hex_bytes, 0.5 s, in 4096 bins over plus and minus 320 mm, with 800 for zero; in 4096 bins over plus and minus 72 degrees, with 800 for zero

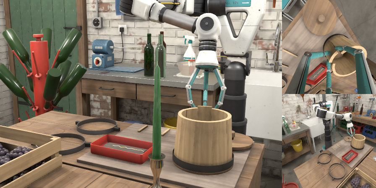R 216 318 1100, -6 96 -28, -18 -28 -94, 30, tips 0 1 197, 28 14 199, -28 15 199. Base. Camera 1270, 0 23 97, 100 0 0

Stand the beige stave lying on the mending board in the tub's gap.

8007F27E1800800800C438007BE8058478218077B3821807800800800
